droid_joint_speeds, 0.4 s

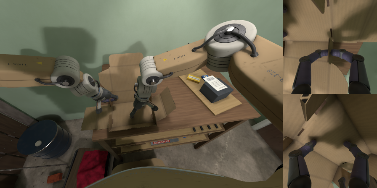R joints 97 0 -118 88 -54 0 44, 405 -39 19, 14 14 -98, -70 71 0, 76, tips 0 -46 146, 0 47 147. L joints 98 18 -115 97 -50 -14 74, 468 103 52, 34 -21 -91, 9 98 -19, 0, tips 0 9 129, 0 -6 130. Torso joints 526. Base. Head -9 50. Camera 95 -10 541, 63 -9 -77, -15 -99 0

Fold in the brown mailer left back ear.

[0.00, 0.00, 0.00, -0.01, 0.00, 0.01, -0.01, 0.37, 0.000, -0.003, -0.001, 0.000, 0.000, 0.000, -0.09, 0.03, -0.04, 0.19, 0.03, -0.21, 0.10, 1.00, 0.000, 0.000, 0.000, 0.000, 0.000, 0.000, 0.000, 0.000, 0.000, 0.000, 0.00, 0.00]
